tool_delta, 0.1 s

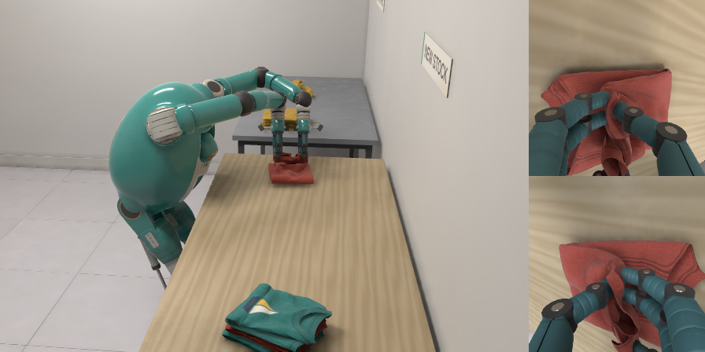R 63 869 2280, 1 89 -45, -3 45 89, 1, tips 0 -8 145, 12 11 146, -12 9 146. L 171 872 2291, 1 90 -44, 3 -44 -90, 1, tips 0 3 144, 12 -15 146, -12 -15 145. Base. Camera 945, 0 39 92, 100 -1 0

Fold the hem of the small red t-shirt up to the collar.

R500505508502500500499t500521488i500483493m500483492 L500495508499500500499t500481488i500518492m500513495
